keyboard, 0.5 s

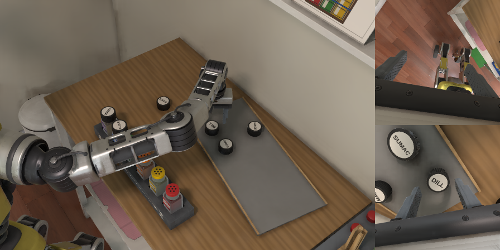R 80 1087 1014, 0 100 0, -100 0 1, 64. L -662 804 1087, 0 100 0, 95 0 -31, 110. Base. Camera 1973, 0 74 67, 100 0 0

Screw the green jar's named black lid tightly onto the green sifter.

R> a1 f35 w1
